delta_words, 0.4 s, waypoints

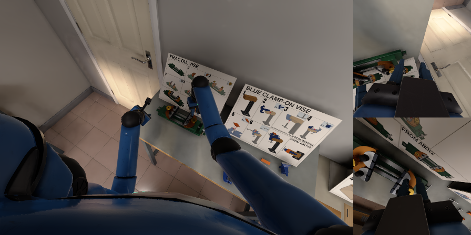R 106 719 495, 0 100 -1, 97 0 25, 22. L -173 686 470, 4 74 67, -70 -46 55, 42. Base. Camera 1716, 0 84 54, 100 0 0

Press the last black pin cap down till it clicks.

R near 2 L right 0 B500500500
